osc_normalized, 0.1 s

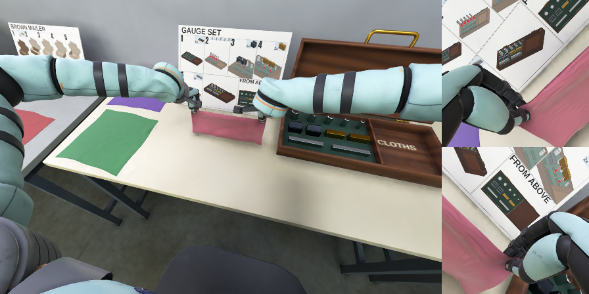R 569 7 105, 4 0 -100, 100 0 4, 0, tips 7 36 102, 17 44 104, 3 50 105. L 569 237 105, 4 0 -100, -100 0 -4, 0, tips 14 -35 103, 18 -46 105, 4 -43 104. Base. Head 14 46. Camera 139 21 515, 57 17 -80, 25 -97 -3

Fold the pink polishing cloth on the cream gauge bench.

[-0.033, 0.002, -0.029, 0.004, -0.022, -0.001, 1.00, 0.000, 0.000, 0.000, 0.000, 0.000, 0.000, 0.000, 0.000, 0.000, -0.040, -0.002, -0.034, -0.001, -0.010, 0.000, 1.00, 0.000, 0.000, 0.000, 0.000, 0.000, 0.000, 0.000, 0.000, 0.000, 0.000, 0.000, 0.000, 0.000, 0.000]
